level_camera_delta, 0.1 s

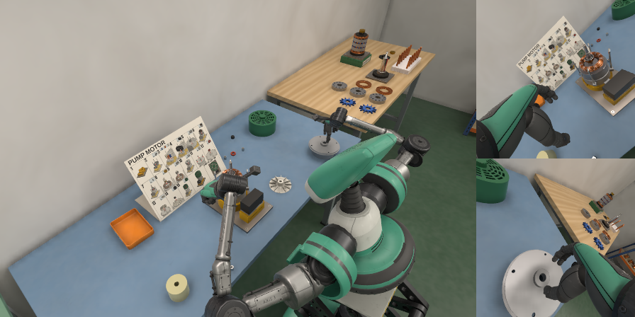R 431 957 1234, 0 100 0, 14 0 99, 53, tips 15 13 125, 23 81 126, 6 81 125, -10 40 66, -22 40 59. L -86 795 661, 1 100 0, 63 -1 -78, 75, tips 15 -2 124, 23 -92 125, 6 -91 125, -10 -41 66, -21 -39 59. Base. Camera 1056, -2 66 75, 100 3 0

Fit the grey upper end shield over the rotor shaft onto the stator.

R497501498500500500501t500500500i500500500r500500500l500500500 L500500500500500500501t500501500i500499500m500500500r500500499l500500500 B500500500
